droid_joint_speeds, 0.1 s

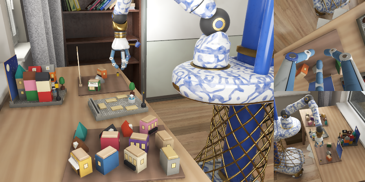R joints 16 47 -45 105 44 48 -115, 361 -344 109, 0 1 -100, 85 52 0, 30, tips 0 -23 147, 20 11 147, -20 12 147. Torso joints 530. Base. Camera 617 835 447, -26 -89 -37, -96 28 -1

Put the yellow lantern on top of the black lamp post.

[0.69, 0.50, 0.14, -0.88, 0.02, 0.29, -0.25, 0.79, 0.000, 0.000, 0.000, 0.000, 0.000, 0.000, 0.000, 0.000, 0.000, 0.007, 0.000, 0.000, 0.00]
